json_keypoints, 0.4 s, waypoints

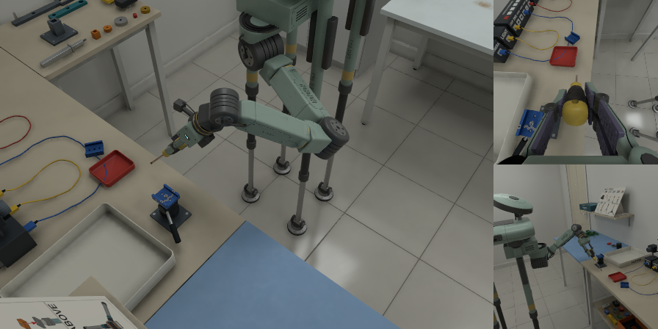R 644 41 166, 20 -61 -77, -98 -16 -13, 31. Base. Camera 1116 716 1025, -48 -43 -76, -65 76 -1
{"arm": {"points": [619.3, 114.2, 257.9, 668.6, 45.5, 169.1, 619.1, 37.3, 162.4]}, "base": [0.0, 0.0, 0.000]}

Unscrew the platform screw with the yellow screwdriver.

{"arm": {"points": [651.9, 102.8, 357.3, 678.1, 46.0, 254.4, 660.3, 52.6, 248.1]}}
